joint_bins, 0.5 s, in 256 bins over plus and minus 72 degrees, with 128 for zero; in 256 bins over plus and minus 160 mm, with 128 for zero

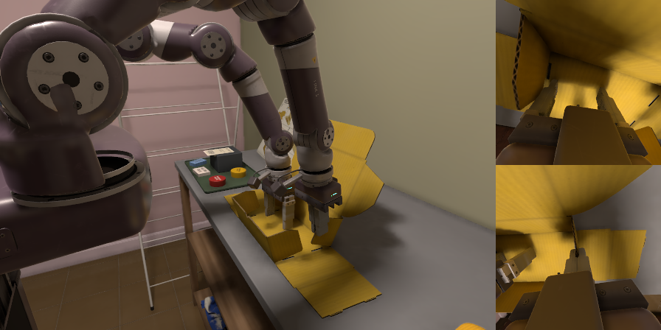R joints -9 46 31 83 -4 12 13, 484 -124 919, 15 1 -99, -1 -100 -1, 4. L joints -19 65 20 68 0 27 17, 491 42 865, 1 0 -100, -2 -100 0, 76. Torso joints 841. Base. Camera 59 -542 1272, 47 82 -33, 86 -51 -3

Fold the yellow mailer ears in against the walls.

128 119 130 135 125 123 132 14 128 124 129 131 128 127 129 206 128 128 128 128
